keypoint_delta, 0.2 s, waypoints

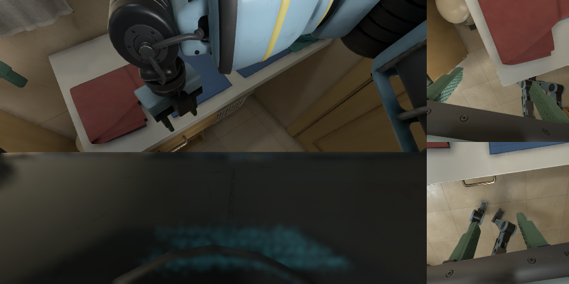R -79 313 186, -1 100 0, 76 0 64, 61. L -450 218 218, 0 100 0, 100 0 0, 110. Base. Head 0 69. Camera 1256, 0 93 36, 100 0 0

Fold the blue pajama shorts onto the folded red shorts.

R500500499 L500500498501500501501500501 B541530482 E498496
